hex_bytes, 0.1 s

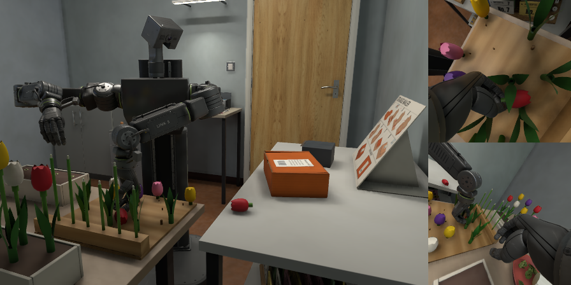R -470 215 943, 25 95 -18, 32 -26 -91, 18, tips 13 24 104, 18 54 105, 3 55 106, -10 55 102, -23 57 92. L -263 378 807, -39 74 -55, -45 -67 -58, 4, tips 12 -31 104, 17 -49 106, 4 -45 104, -10 -42 103, -23 -44 92. Base. Camera 413, 0 23 97, 100 0 0

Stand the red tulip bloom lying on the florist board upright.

800800800800800800C66800800800800800800800800800800800800800800800800800800800800800FFF800800800800800800800800800800800800800800800800800800
